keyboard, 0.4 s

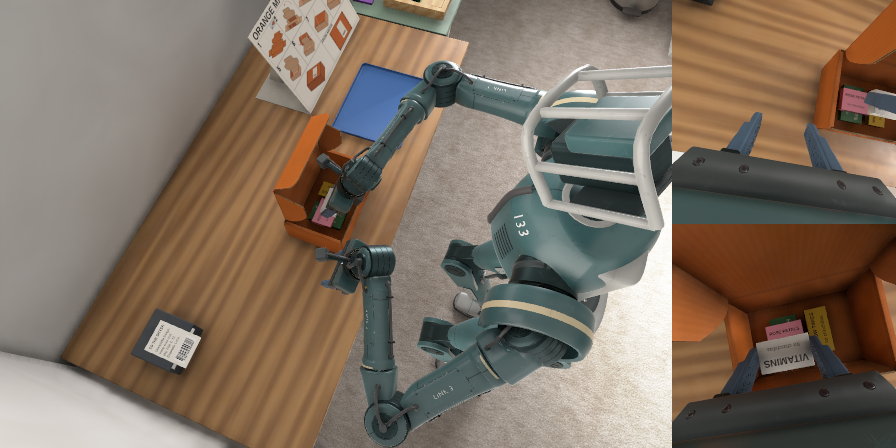R -71 1054 527, -39 91 16, 37 0 93, 68. L -68 1034 335, -46 86 19, 38 0 92, 60. Base. Camera 1171, -5 91 40, 100 6 0

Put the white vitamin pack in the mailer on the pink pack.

R> a21 f59 w7 x4
